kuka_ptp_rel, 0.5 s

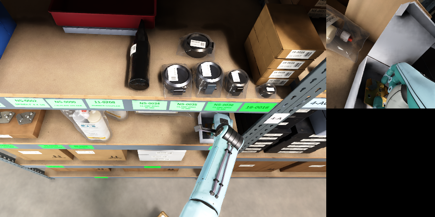R joints 85 9 9 98 15 35 -26, 460 -630 932, 3 -5 -100, 49 -87 6, 18, tips 17 25 107, 17 71 108, 6 44 63, -10 43 56, -22 42 51. Torso joints 331. Camera 400 -189 1766, 30 -37 -88, -71 -70 5

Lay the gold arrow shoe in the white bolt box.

PTP_REL {A1 -0.73, A2 1.30, A3 -0.40, A4 0.58, A5 -1.41, A6 -0.12, A7 0.75}
GRIP(2.2)
